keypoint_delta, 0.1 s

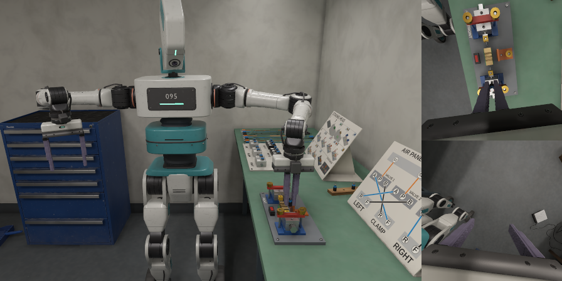R -540 393 1009, 0 100 0, -91 0 -42, 100. L 266 494 891, 0 100 0, 100 0 -2, 13. Base. Camera 602, 0 29 96, 100 2 0

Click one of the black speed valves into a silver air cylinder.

R500500500 L499516499489500502514500502 B500500500
